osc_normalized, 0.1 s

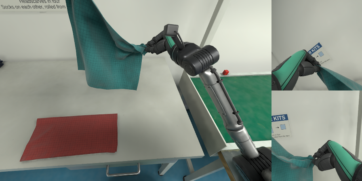R 561 -103 1089, 55 60 -58, 84 -38 40, 0, tips 15 38 124, 22 51 126, 2 47 126, -13 47 121, -28 49 109. L 573 121 1275, 68 15 -72, -70 -15 -69, 0, tips 15 -46 125, 22 -53 127, 2 -46 125, -12 -47 121, -27 -49 110. Base. Head -6 41. Camera 127 -9 1319, 68 -7 -73, -10 -100 1

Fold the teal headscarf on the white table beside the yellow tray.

[0.003, 0.040, -0.043, 0.103, -0.001, -0.001, 1.00, 0.000, 0.000, 0.000, 0.000, 0.000, 0.000, 0.000, 0.000, 0.000, 0.000, 0.000, 0.000, 0.000, 0.000, 0.000, 0.008, -0.033, 0.027, 0.004, -0.016, 0.028, 1.00, 0.000, 0.000, 0.000, 0.000, 0.000, 0.000, 0.000, 0.000, 0.000, 0.000, 0.000, 0.000, 0.000, 0.000, 0.000, 0.000, 0.000, 0.000, 0.000, 0.000]
